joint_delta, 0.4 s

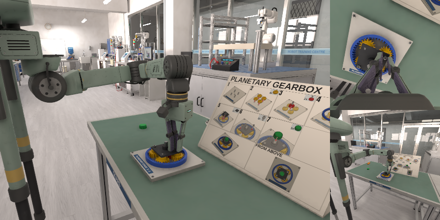R joints -9 94 82 107 84 96 58, 562 -338 64, 0 0 -100, 39 -92 0, 11. Torso joints 619. Base. Camera 233 -858 354, 47 84 -27, 87 -49 0

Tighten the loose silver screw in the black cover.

R500500500502502500526511 B500500500
